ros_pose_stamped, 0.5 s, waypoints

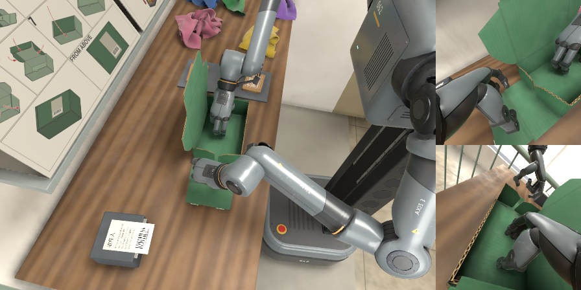R 459 -41 18, 1 1 -100, 23 97 1, 54, tips 17 9 123, 26 79 124, 6 80 124, -13 40 65. L 476 181 60, -7 -27 -96, -97 25 0, 33, tips 17 -12 110, 27 -80 112, 6 -44 75, -13 -40 67. Base. Camera 424 581 808, 5 -56 -83, -99 -11 2
right_pose: {position: {x: 0.4595, y: -0.0410, z: 0.0184}, orientation: {x: 0.113, y: 0.994, z: 0.004, w: 0.004}}
right_gripper: {position: 0.0538}
right_thumb: {thumb_x: 0.0167, thumb_y: 0.0093, thumb_z: 0.1229}
right_index: {index_x: 0.0265, index_y: 0.0790, index_z: 0.1243}
right_middle: {middle_x: 0.0056, middle_y: 0.0802, middle_z: 0.1242}
right_ring: {ring_x: -0.0131, ring_y: 0.0403, ring_z: 0.0649}
left_pose: {position: {x: 0.4764, y: 0.1813, z: 0.0599}, orientation: {x: 0.606, y: -0.783, z: 0.088, w: 0.110}}
left_gripper: {position: 0.0331}
left_thumb: {thumb_x: 0.0171, thumb_y: -0.0123, thumb_z: 0.1104}
left_index: {index_x: 0.0269, index_y: -0.0800, index_z: 0.1120}
left_middle: {middle_x: 0.0056, middle_y: -0.0438, middle_z: 0.0749}
left_ring: {ring_x: -0.0131, ring_y: -0.0404, ring_z: 0.0669}
base: {forward: 0.0000, left: 0.0000, turn_left: 0.000}

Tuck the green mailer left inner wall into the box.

right_pose: {position: {x: 0.4587, y: -0.0447, z: 0.0043}, orientation: {x: 0.108, y: 0.994, z: 0.004, w: 0.002}}
right_gripper: {position: 0.0504}
right_thumb: {thumb_x: 0.0166, thumb_y: 0.0145, thumb_z: 0.1243}
right_index: {index_x: 0.0265, index_y: 0.0790, index_z: 0.1246}
right_middle: {middle_x: 0.0056, middle_y: 0.0800, middle_z: 0.1246}
right_ring: {ring_x: -0.0132, ring_y: 0.0403, ring_z: 0.0650}
left_pose: {position: {x: 0.4822, y: 0.2062, z: 0.0672}, orientation: {x: 0.454, y: -0.884, z: 0.069, w: 0.084}}
left_gripper: {position: 0.0327}
left_thumb: {thumb_x: 0.0177, thumb_y: -0.0120, thumb_z: 0.1105}
left_index: {index_x: 0.0265, index_y: -0.0798, index_z: 0.1118}
left_middle: {middle_x: 0.0056, middle_y: -0.0441, middle_z: 0.0742}
left_ring: {ring_x: -0.0131, ring_y: -0.0404, ring_z: 0.0659}
base: {forward: 0.0000, left: 0.0000, turn_left: 0.001}
